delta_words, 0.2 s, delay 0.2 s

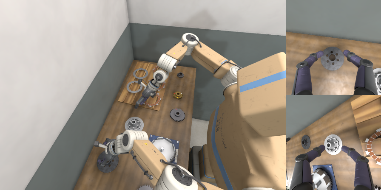R -60 758 519, -53 83 -19, 48 48 74, 44, tips 0 -31 146, 0 30 146. L -242 767 241, -61 79 10, 10 -5 99, 54, tips 0 36 146, 0 -35 147. Base. Camera 896, -4 79 61, 100 5 0

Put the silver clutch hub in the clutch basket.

R left 24 down 13 near 31 tipaway 16 ccw 22 tipleft 4t500500500i500499500 L left 4 down 40 tipnear 3 cw 2 tipleft 2 close 1t500499500i500500500 B500500500
